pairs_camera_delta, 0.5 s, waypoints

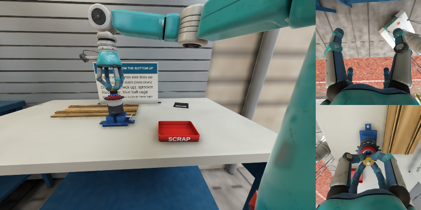R -174 -67 408, 0 95 31, 68 -23 70, 18, tips 0 -15 122, 16 0 122, 0 17 122, -16 0 122. L -456 80 31, 0 95 31, 70 -23 68, 126, tips 0 73 123, 73 0 123, 0 -73 123, -73 0 123. Base. Head -46 18. Camera 217, 0 -95 -32

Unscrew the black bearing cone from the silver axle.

R: position x=+0 y=-1 z=+0 rotation rx=+0.0 ry=+3.2 rz=+1.0 grip=+7 thumb thumb_x=+0 thumb_y=-5 thumb_z=+1 index index_x=+4 index_y=+0 index_z=+1 middle middle_x=+0 middle_y=+4 middle_z=+1 ring ring_x=-3 ring_y=+0 ring_z=+1 | L: position x=+0 y=+0 z=+0 | base forward=+0 left=+0 turn_left=+0.0
